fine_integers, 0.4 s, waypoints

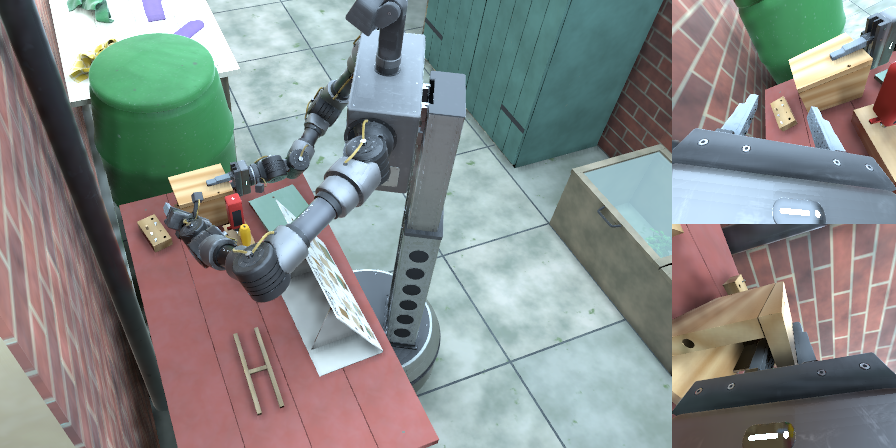R 551 38 129, 85 52 0, 0 0 100, 25. L 573 245 235, 51 -74 -43, -80 -21 -56, 70. Base. Camera 40 1386 1576, 6 -66 -75, -99 -13 4
55099,3765,12936,9022,16041,16016,2473,57258,24453,23474,17213,-18616,15741,6968,0,0,0

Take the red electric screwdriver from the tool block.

55232,3862,13025,9051,16124,15937,3374,57303,24483,23469,17215,-18611,15739,6968,3,0,2
